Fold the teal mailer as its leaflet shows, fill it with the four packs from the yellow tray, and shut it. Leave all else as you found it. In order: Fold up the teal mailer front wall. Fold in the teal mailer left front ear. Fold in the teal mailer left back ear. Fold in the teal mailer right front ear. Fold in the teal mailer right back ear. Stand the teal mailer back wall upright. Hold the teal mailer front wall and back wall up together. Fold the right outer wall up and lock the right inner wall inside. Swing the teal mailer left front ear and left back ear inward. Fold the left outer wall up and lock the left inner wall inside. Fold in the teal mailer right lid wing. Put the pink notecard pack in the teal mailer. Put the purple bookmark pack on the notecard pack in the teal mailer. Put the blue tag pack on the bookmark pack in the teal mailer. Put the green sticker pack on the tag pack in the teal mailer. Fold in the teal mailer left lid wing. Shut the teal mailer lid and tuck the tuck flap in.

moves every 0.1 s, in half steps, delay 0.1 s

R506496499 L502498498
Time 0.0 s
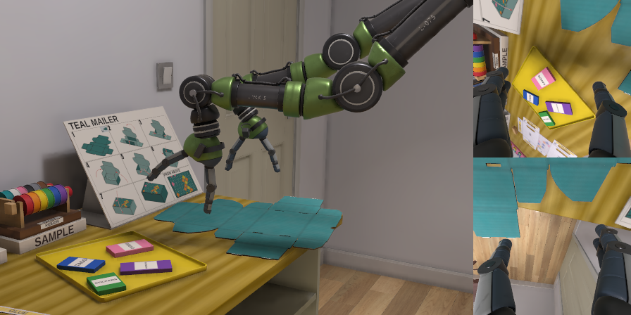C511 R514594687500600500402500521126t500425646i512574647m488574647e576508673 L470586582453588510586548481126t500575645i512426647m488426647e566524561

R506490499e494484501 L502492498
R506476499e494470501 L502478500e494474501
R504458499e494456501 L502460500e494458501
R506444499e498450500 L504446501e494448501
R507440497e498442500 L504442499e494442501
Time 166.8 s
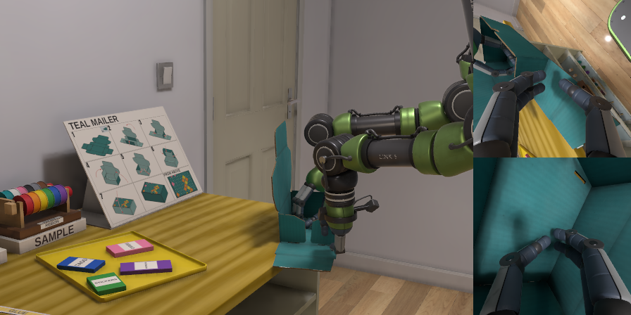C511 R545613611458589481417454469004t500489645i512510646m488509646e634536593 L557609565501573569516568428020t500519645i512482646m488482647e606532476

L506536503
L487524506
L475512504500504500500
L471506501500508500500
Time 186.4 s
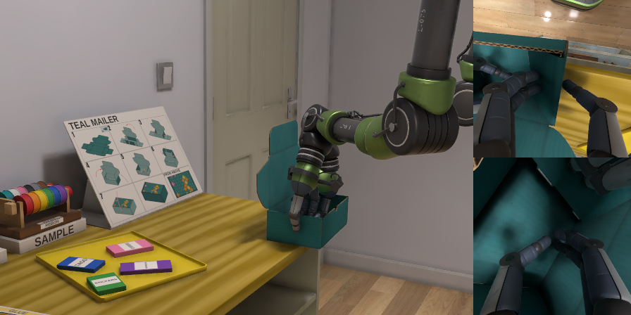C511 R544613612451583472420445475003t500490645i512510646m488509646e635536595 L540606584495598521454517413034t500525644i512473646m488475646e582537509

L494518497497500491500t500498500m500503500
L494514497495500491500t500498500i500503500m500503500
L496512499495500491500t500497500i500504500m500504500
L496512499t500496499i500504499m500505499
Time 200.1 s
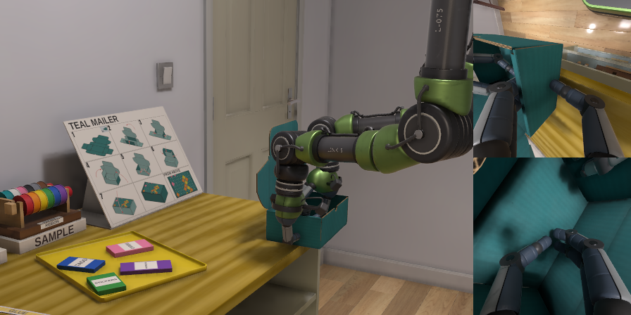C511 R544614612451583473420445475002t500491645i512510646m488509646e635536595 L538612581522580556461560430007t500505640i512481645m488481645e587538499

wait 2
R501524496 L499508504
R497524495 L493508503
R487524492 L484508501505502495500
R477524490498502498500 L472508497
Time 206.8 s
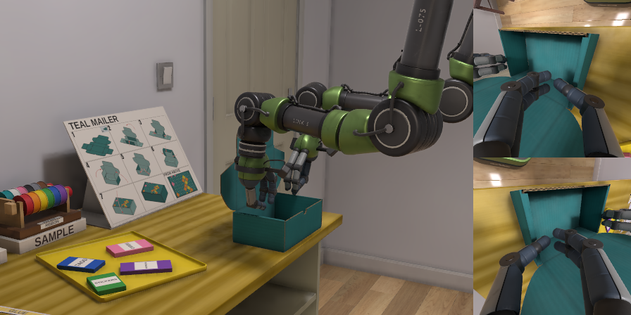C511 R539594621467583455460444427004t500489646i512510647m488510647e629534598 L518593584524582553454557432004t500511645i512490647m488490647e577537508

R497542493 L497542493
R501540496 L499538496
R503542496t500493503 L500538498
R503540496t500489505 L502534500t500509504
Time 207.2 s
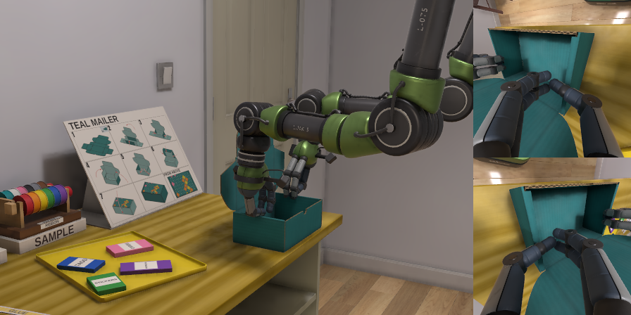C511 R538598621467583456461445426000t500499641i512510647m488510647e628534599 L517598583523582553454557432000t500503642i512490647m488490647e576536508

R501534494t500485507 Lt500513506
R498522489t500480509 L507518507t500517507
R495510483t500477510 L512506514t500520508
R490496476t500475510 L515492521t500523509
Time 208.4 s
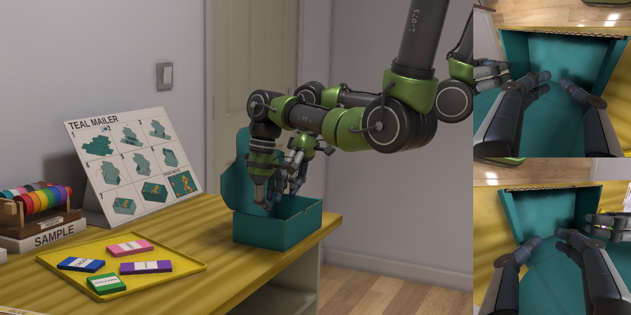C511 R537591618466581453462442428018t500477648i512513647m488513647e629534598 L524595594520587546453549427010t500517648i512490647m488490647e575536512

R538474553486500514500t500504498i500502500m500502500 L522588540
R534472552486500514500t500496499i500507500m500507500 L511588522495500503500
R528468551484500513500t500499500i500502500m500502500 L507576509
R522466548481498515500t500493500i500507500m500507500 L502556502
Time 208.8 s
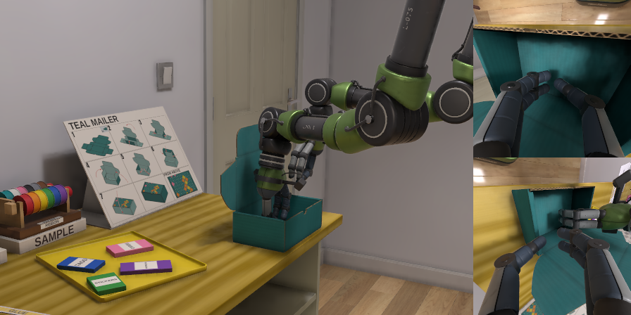C511 R542587627460574446467433433020t500481646i512518647m488518647e633535599 L527608600516590540451542424005t500512646i512490647m488490647e573535519

R520464548479498515500t500498500i500502500m500502500 L502542498
R518464548477498514500t500493500i500508500m500508500 L502530498
R518464550477500514500t500499500i500502500m500502500 L502524498
R514466549478500512500t500493500i500508500m500508500
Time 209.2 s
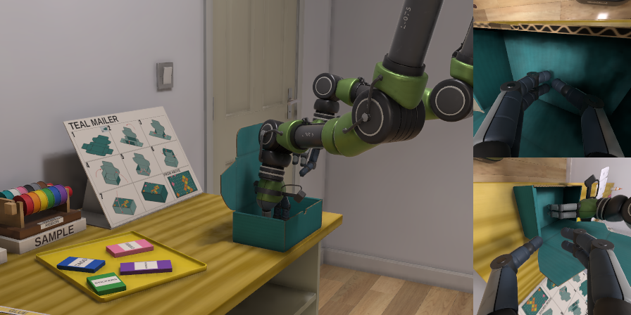C511 R545581634455564438474424441031t500476646i512523647m488523647e633534603 L527614600516590540451542424000t500507643i512490647m488490647e572534521

R508468548480498513500t500499500i500501500m500501500 L504518501t500506503
R499472544480498513500t500492500i500508500m500508500 Lt500509505
R491474541480496513500t500499500i500501500m500501500 L504512499500500500500t500512506
R486474538480496513500t500491499i500509499m500509499 Lt500515507
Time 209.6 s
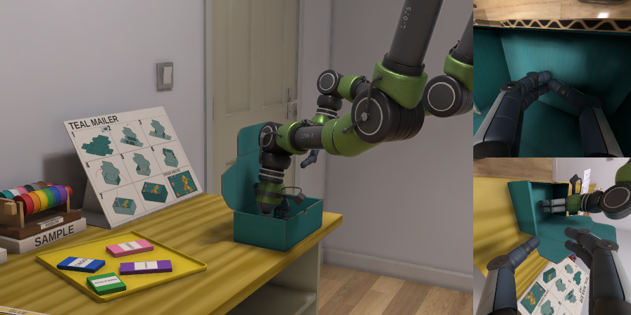C511 R546576641451552430480415451041t500470646i512529647m488529647e631533609 L527615601516590540451542424000t500502641i512490647m488490647e572534522

R484474538480496513500t500492499i500508499m500508499 Lt500517507
R486478534482498511500t500493500 Lt500519507
R487482528484498510500t500497500i500503500m500503500 Lt500521508
R491488517 Lt500523508
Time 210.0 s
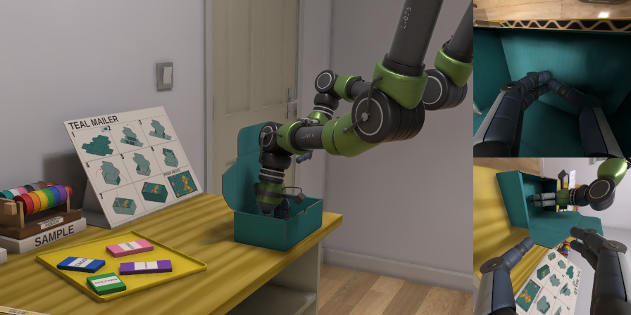C511 R544572647449541424487409460057t500463645i512536646m488536646e627530617 L527615601516590540451543424000t500502642i512490647m488490647e572534522

Lt500524508
R498496502 Lt500526508
Lt500527509
Lt500528509
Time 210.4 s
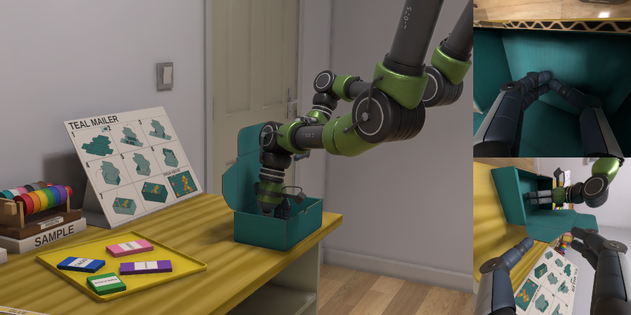C511 R543571649449538423489408463058t500462645i512537646m488537646e625528620 L527615601516590541451543424000t500504642i512490647m488490647e572534522

Lt500530509
Lt500531508
R498500498 Lt500532508
R496500497 Lt500533508
R494500497 Lt500534508
R494500497 Lt500535508
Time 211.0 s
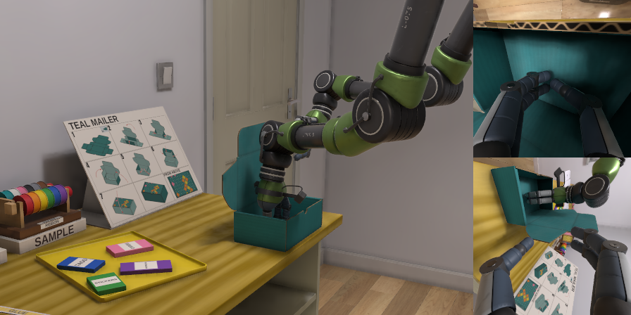C511 R543571649449538423489408463058t500462645i512537646m488537646e625528620 L527614601516590541451543424000t500506644i512490647m488490647e572534522

Lt500536507
R496500497 Lt500537507
Lt500538507
hold
R496498497498500500500
R488498502492504499500
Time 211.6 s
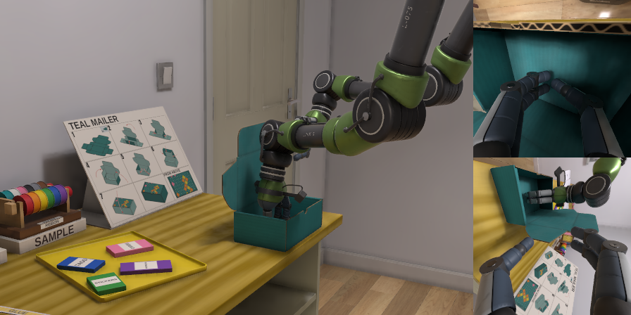C511 R543571649449538423489408463058t500462645i512537646m488537646e625528620 L528614602516590541451543424001t500508644i512490647m488490647e572534522

R479496507485506495500t500496500i500504500m500504500
R465492514475510492500
R454490521467514490500t500496500i500505500m500505500
R448490522464516488500t500495500i500505500m500505500
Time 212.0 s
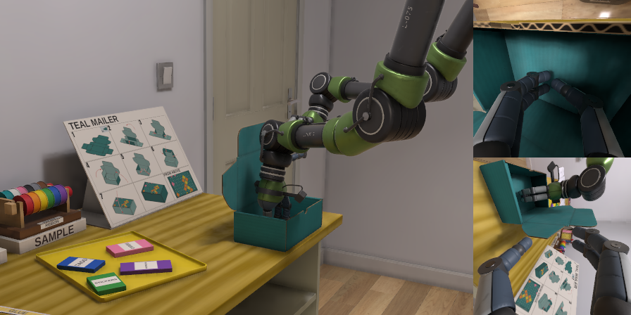C511 R539570651447532421485405472064t500459645i512540647m488540646e622526623 L528614602516590541451543424001t500507644i512490647m488490647e572534522

R447490515465516488500
R450492494473512491500
R456492472483508495500t500499500
R464496458
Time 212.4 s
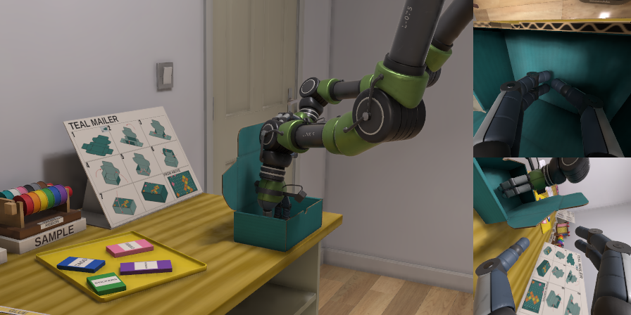C511 R531569652442520421478403491072t500455645i512544647m488544646e614518632 L528614602516590541451543424001t500507644i512490647m488490647e572534522

R472496459496502497500
R487498467495504491500
R500500476493508483500t500495500i500505500m500505500
R512502480488514474500
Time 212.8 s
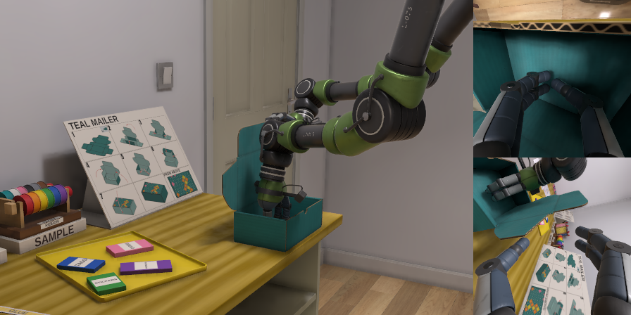C511 R527568647441519421475403495072t500455645i512544647m488544646e613519629 L528614602516590541451543424001t500507644i512490647m488490647e572534522

R518502477484518465500
R522500475482522461500t500495500i500505500m500505500
R521500473482522461500t500495500i500505500m500505500
R517500472485520467500t500492500i500506500m500506500
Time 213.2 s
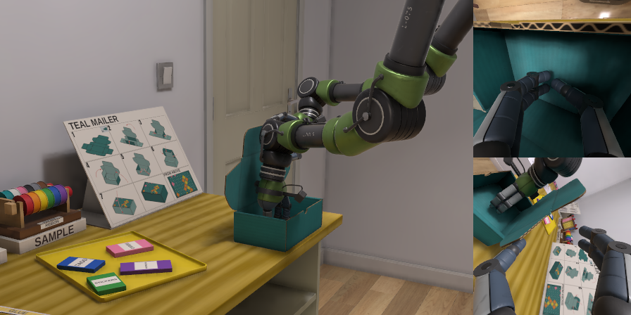C511 R530568644437524426458409506085t500448646i512550647m488550647e616522625 L528614602516590541451543424001t500507644i512490647m488490647e572534522

R511500469488516472500t500493500
R505500468492514476500t500489499i500507500m500507500
R500500464493512479500t500491499
R489500458493510481500t500493499
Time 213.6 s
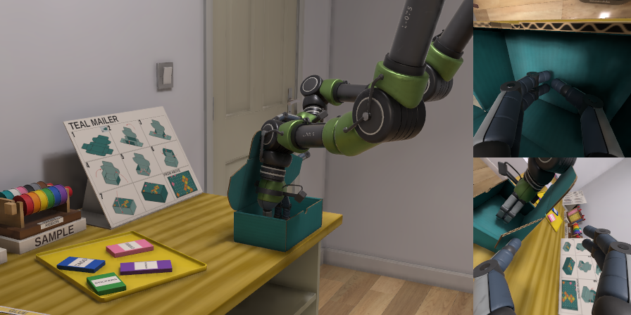C511 R532568640435530431446418516101t500439645i512557647m488557647e619525621 L528614602516590541451543424001t500507644i512490647m488490647e572534522

R478498450491506482500t500499500i500499500m500499500
R466496446492502487500t500511502i500492501m500492501
R460496449495498493500t500521502i500485501m500485501
R457496454499494504500t500530500i500479500m500479500
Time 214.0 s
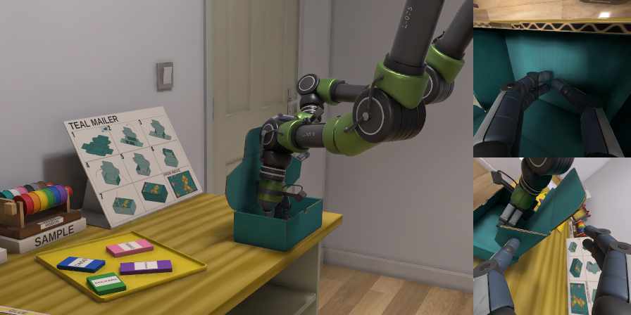C511 R529568633435533431439424520096t500442646i512554647m488554647e619527618 L528614602516590541451543424001t500508644i512490647m488490647e572534522

R457496464500490512500t500527498i500480499m500480499
R460498471503488519500t500493498i500506499m500506499
R465500476504486523500t500488499i500508500m500509500
R473502481509484530500t500485499i500511499m500510500
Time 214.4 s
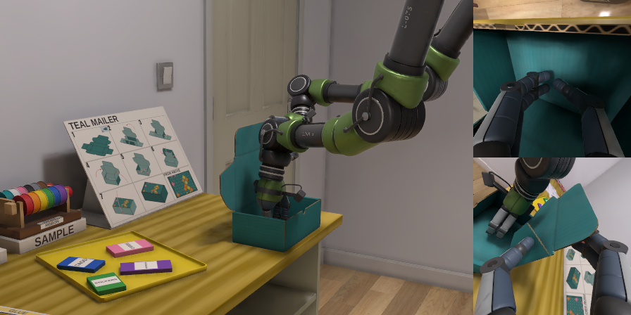C511 R523568627437530428443420517068t500457646i512543647m488542647e615525617 L527614602516590541451543424003t500510645i512490647m488490647e572534522

R480502487514482535500t500496499i500500499m500500499
R484502489518482539500t500508500i500494500m500494500
R485502491519484542500t500522499i500485500m500485499
R489502494520486538500t500532495i500478498m500478497
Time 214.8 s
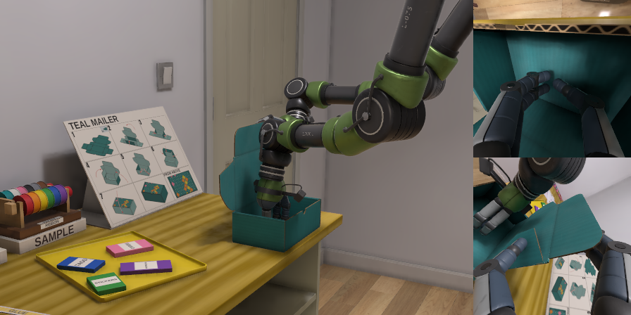C511 R520568625440523424458410506074t500453645i512545646m488543647e614525617 L527614602516590541451543424003t500510645i512490647m488490647e572534522

R490500496517490531500t500525496m500484498
R492498499512494522500t500511499i500489499m500497500
R492500499t500510499i500485498m500497500
Rt500506500i500489499m500500501
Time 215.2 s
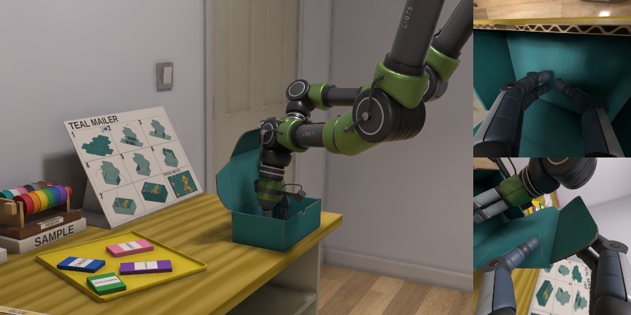C511 R520568624441520422472404497046t500469644i512537646m488527645e615526616 L527614602515590541451543424003t500510645i512490647m488490647e572534522

Rt500504500i500492499m500501500
R494500497t500501501i500494500m500503501
Rt500499501i500495500m500504501
R496500497498502498500m500504501
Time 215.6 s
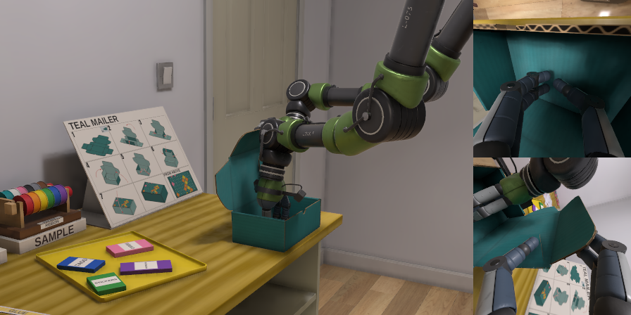C511 R519568625441520422473404496046t500470644i512537647m488528646e615526616 L527614602515590541451543424003t500510645i512490647m488490647e572534522

R498502498495506491500t500499500i500496499
R502502500491510480500t500497500i500498499m500504500 Lt500533506
R508502503485514469500t500495501
R511502506482516463500t500490501i500503500m500509500
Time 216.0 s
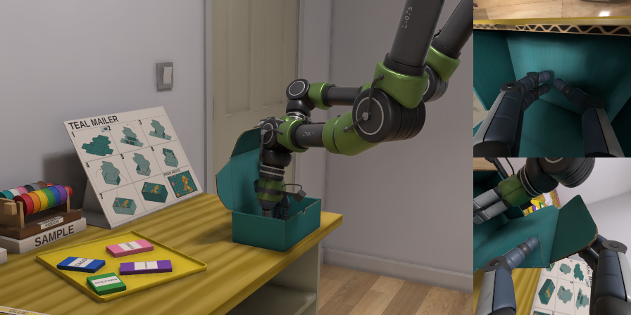C511 R520568625439521423467406500050t500468645i512538647m488532647e615526616 L527614602515590541451543424003t500510645i512490647m488490647e572534522

R513502506481518458500t500487501i500506500m500511500
R517500509483518459500t500490500m500508500
R521498510486518463500t500490500i500505500m500506500
R526498514490516472500t500490499i500506500m500507500
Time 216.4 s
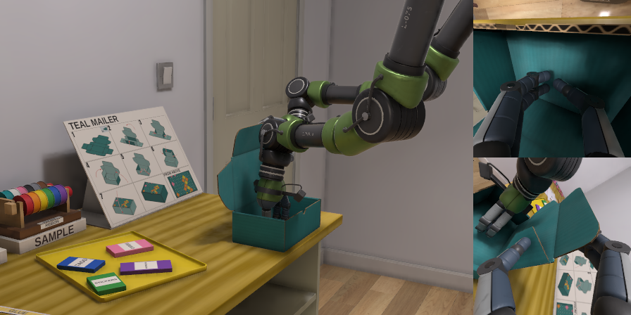C511 R522568626438528427447416513069t500456646i512543647m488542647e615525617 L527614602516590541451543424003t500510645i512490647m488490647e572534522

R531498519495516481500t500487499i500506500
R536500528498514489500t500488499i500508500m500508500
R540502537499512496500t500489500i500513500m500513500
R545504548t500495501 L507518493
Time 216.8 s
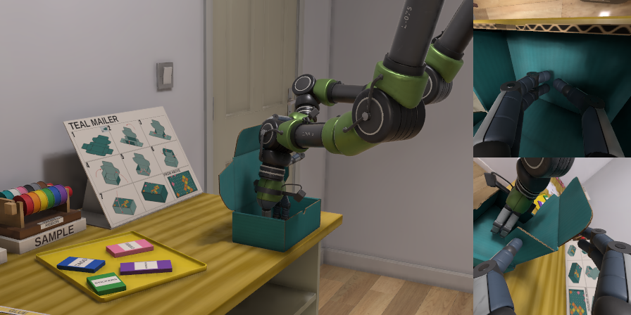C511 R527568630435532432440423521092t500441645i512551647m488550647e618527616 L527614602516590541451543424003t500510645i512490647m488490647e572534522

R547504557 L512506500
R544502552505494505500t500501500 L519492509
R538500539514484511500m500500499 L524480516
R530500517527474519500t500505500i500496500m500496500 L525474518t500525504
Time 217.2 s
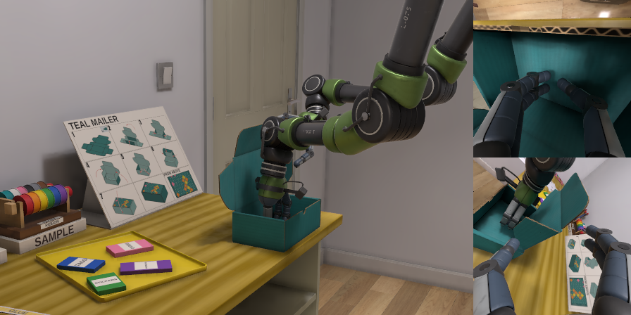C511 R534568639434532432441422521104t500438645i512560647m488559647e621527619 L528612603515590541451543424013t500520648i512490647m488490647e572534522

R524500500536466524500t500505501i500497500m500497501 L523470518t500518503
R522504489540458525500t500514501i500490501m500490501 L518472511500502500500t500507501
R522506488542454525500t500505500i500496500m500495500 L508472501497502504500t500499500i500498500m500498500
R522508488542452525500t500503499i500497499 L498472488494504509500t500483496i500497500m500496500
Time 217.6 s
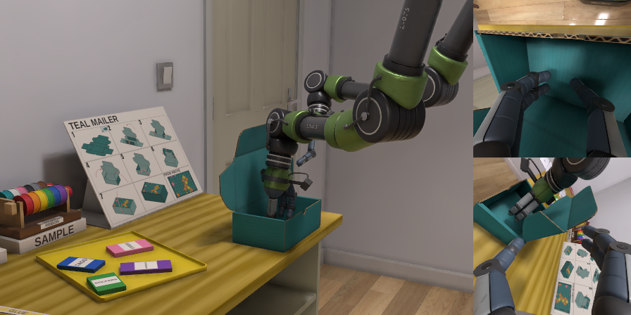C511 R538569640443537427450413495088t500448646i512553647m488553647e623528618 L531607606516590540450542424031t500538651i512490647m488490647e573534523

R524512490542452525500t500501500m500499500 L492468476489508516500t500478495i500498500m500498500
R523514494544452528500t500512500i500492500m500492500 L488458464484510522500t500486496i500495500m500495500
R525516496544454530500t500504500i500496500m500497500 L486444453480512525500t500492497i500498500m500499500
R525518496543454532500t500502499i500495500m500496499 L482432440477514527500t500501499i500495500m500495500
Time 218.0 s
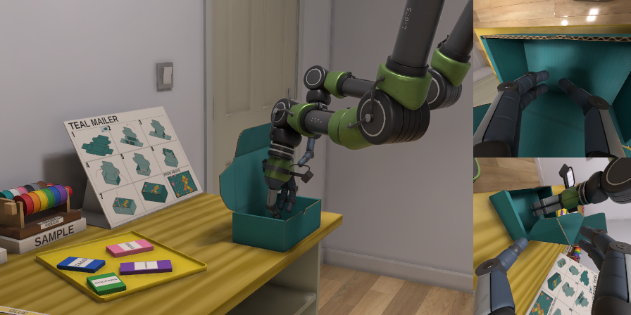C511 R542571638456548424469412463077t500454646i512549647m488548647e624529615 L530602602509594533444532424015t500518647i512486647m488486647e574534521

R527520498543454532500t500505499i500495500m500496500 L481422432475514528500t500499499i500499500m500499500
R526520502543454532500t500514499i500489500m500489500 L481430432478512525500t500505500i500494500m500494500
R526522504543454532500t500504500i500497500m500497500 L480450438483510517500t500502500i500498500m500498500
R523524506543454532500t500511499i500490499m500490499 L478472448488506510500t500507500i500493500m500493500
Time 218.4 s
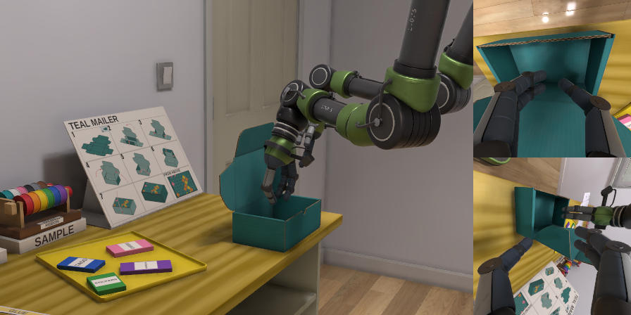C511 R546575639466559426497421438061t500463645i512541647m488541647e628532611 L526591592497598521435514425021t500520646i512482647m488482647e578536516

R523526508543454534500t500498501i500498500m500498500 L477486454493504507500t500502500i500498500m500498500
R521524510539460531500 L479494458497504504500t500507500i500492500m500492500
R516520511534466526500 L481498458498504502500t500503500i500498500m500497500
R513512506524476516500 L481500458498504502500t500508500i500492500m500492500
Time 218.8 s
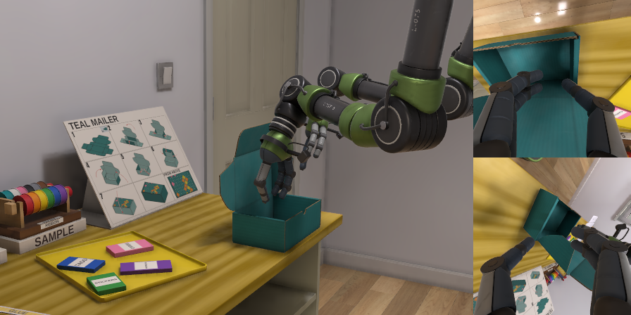C511 R550579640472569434527439425058t500462646i512538647m488537647e633534606 L523588585494598517432509427032t500525646i512476647m488476647e579536512

R508506503 L481500458498504502500t500502500i500498500m500498500
L479500458500504502500t500507500i500492500m500492500
R500500500502498502500 L478500460500504502500t500502500i500498500m500498500
R500500498 L478500460500504502500t500507500i500492500m500492500
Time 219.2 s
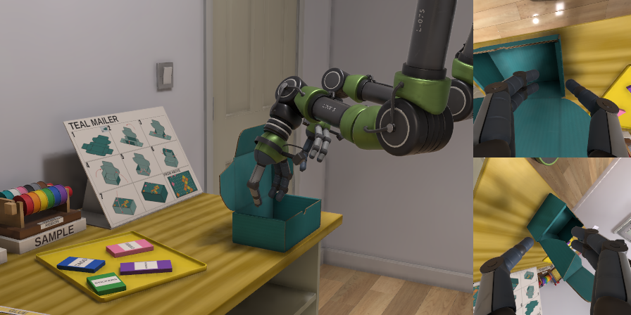C511 R551580641474573437536447423059t500462646i512538647m488538647e635535604 L519588578494598517431508428044t500531646i512470647m488470647e580537509

L480500460498504502500t500502500i500498500m500498500
L481500458498504502500t500508500i500492500m500492500
L481498458t500502500i500498500m500498500
L481498458500504502500t500508500i500492500m500492500
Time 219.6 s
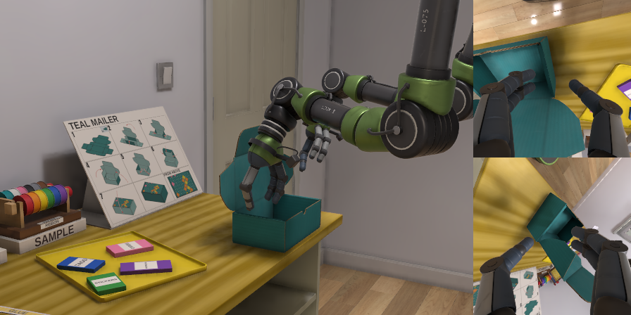C511 R551580641474573437536447423059t500461646i512538647m488538647e635535604 L516588572494599516429507430056t500537646i512464647m488464647e582537505

L480500460500504502500t500502500i500498500m500499500
L478500460498504502500t500508500i500492500m500492500
L475500457t500501500i500499500m500499500
L462504451t500508500i500491500m500491500
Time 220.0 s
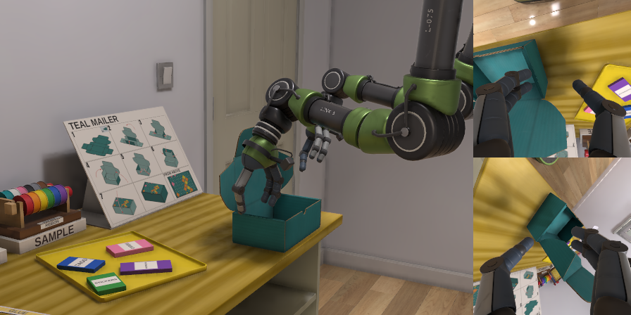C511 R551580641474573437536447423059t500461646i512538647m488538647e635535604 L512588566494599515428506431067t500543646i512459647m488459647e583537503

L443508442496500499500t500502499i500498499m500498499
L418516432494496499500t500509499i500491499m500491499
L396520420492494497500t500503500i500498500m500498500
L381524413492492497500t500508500i500491500m500491500
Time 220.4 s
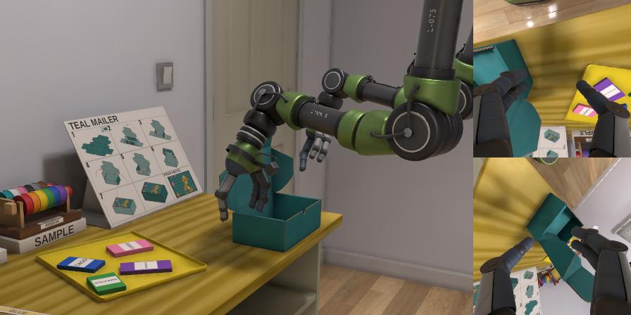C511 R551580641474573437536447423059t500461646i512538647m488538647e635535604 L503590556494599513428505431080t500549645i512452647m488453647e583537502

L373524410492492497500t500503500i500499500m500499500
L371526408492492497500t500507500i500492500m500492500
L371526408492492497500t500503500i500498500m500498500
L371526408492492497500t500508500i500491500m500491500
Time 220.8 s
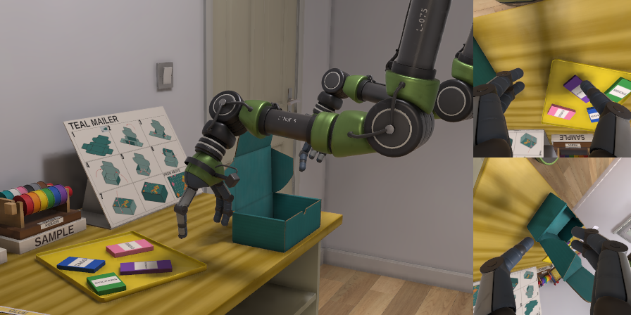C511 R551580641474573437536447423059t500461646i512538647m488538647e635535604 L482594542497600509431505428092t500556646i512446647m488446647e574536507

L371526408490490496500t500504500i500497500m500497500
L373524408490490496500t500508500i500491500m500491500
L375524410492492497500t500506500i500492500m500492500
L393520423494494497500t500505500
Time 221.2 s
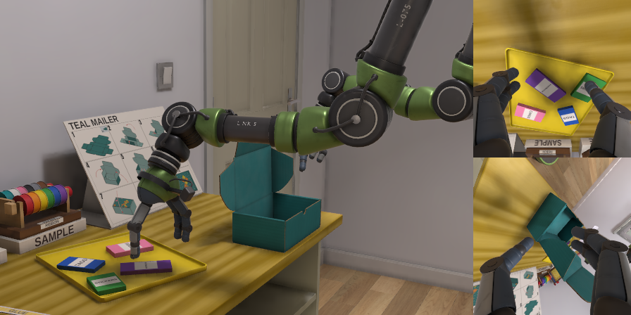C511 R551580641474573437536447423059t500461646i512538647m488538647e635535604 L462599527499600505435503424107t500563646i512439647m488439647e557533510

L417514439494494497500
L448508461
hold
hold
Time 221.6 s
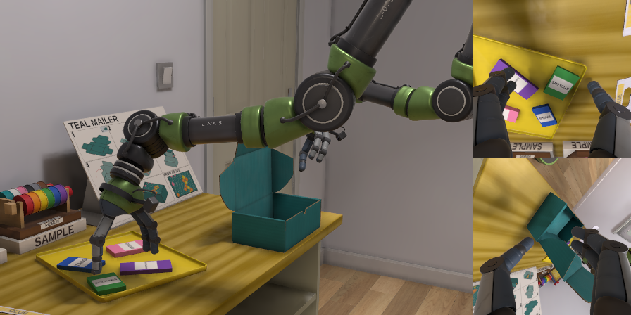C511 R551580641474573437536447423059t500461646i512538647m488538647e635535604 L449602518501600502437503422115t500567646i512434647m488435647e542526511

hold
hold
hold
hold
hold
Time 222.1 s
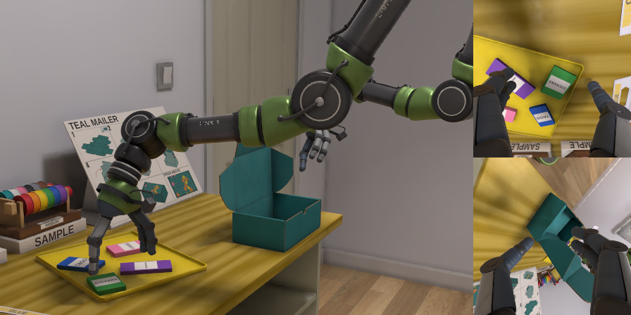C511 R551580641474573437536447423059t500461646i512538647m488538647e635535604 L448602517501600502438502422115t500567646i512434647m488434647e541525511

R504498501
R506498501
R508498501
R506498501
hold
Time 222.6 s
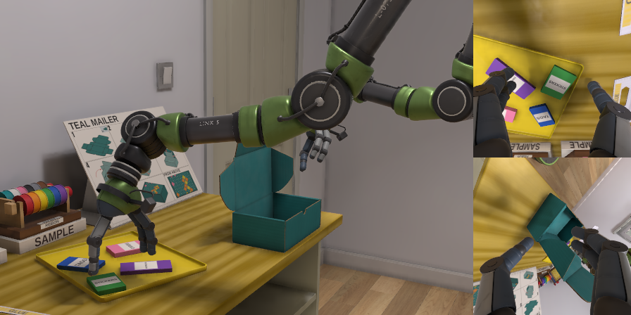C511 R551580641474573437536447423059t500461646i512538647m488538647e636535604 L448602518501600502438502422115t500567646i512434647m488434647e541525511

hold
hold
B499503492
B498509477
B496516460
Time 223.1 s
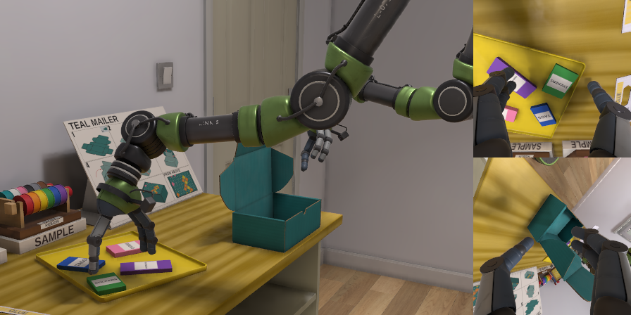C511 R553580642473573437535447423059t500461646i512538647m488538647e636535603 L448602520501600502436502423115t500567646i512434647m488434647e540525511

B495521447
B494524438
B494526434
B494525436
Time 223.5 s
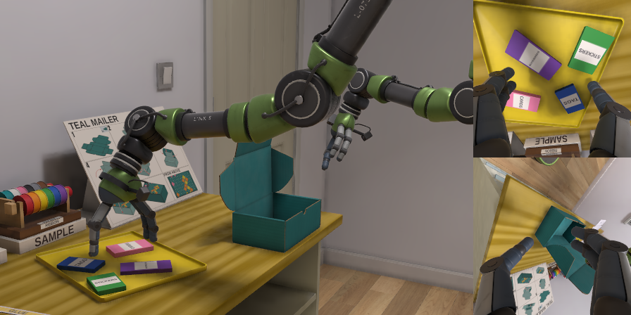C511 R568580645463573443522447418059t500461646i512538647m488538647e643535595 L444602542501600502424502434115t500567646i512434647m488434647e535525517

B494522443
B495517455
B497511470
B499504487
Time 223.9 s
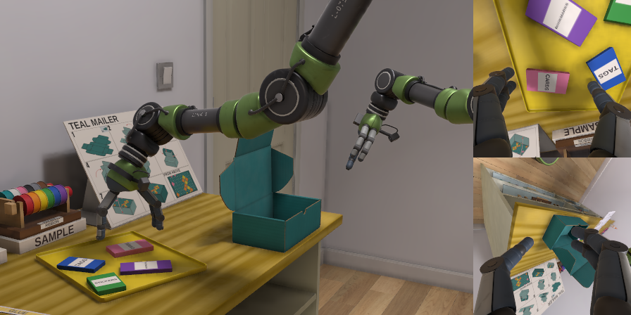C511 R583580646454573449509447416059t500461646i512538647m488538647e649535583 L444602563502600501415502447115t500567646i512434647m488434647e529525526

hold
hold
hold
hold
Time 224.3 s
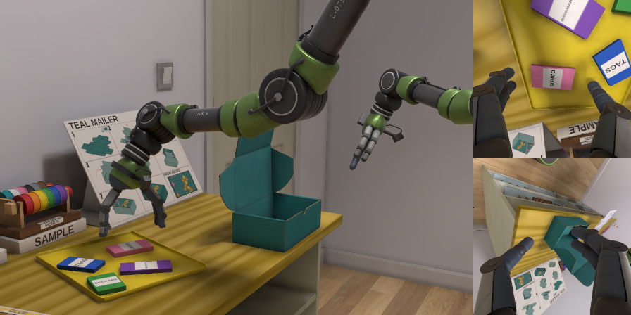C511 R584580646454573450508447416059t500461646i512538647m488538647e650535582 L445602565502600501415502448115t500567646i512434647m488434647e529525527

hold
hold
hold
hold
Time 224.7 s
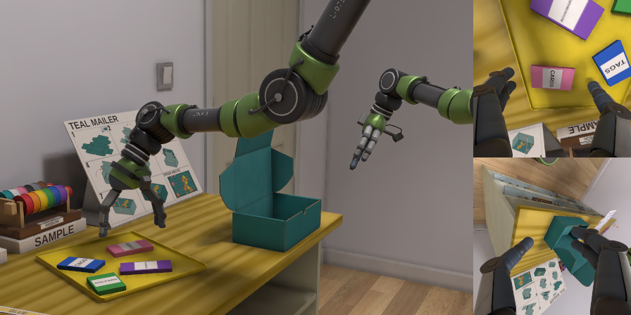C511 R584580646454573450508447415059t500461646i512538647m488538647e650535582 L444602565502600502415502448115t500567646i512434647m488434647e529525527

hold
hold
hold
hold
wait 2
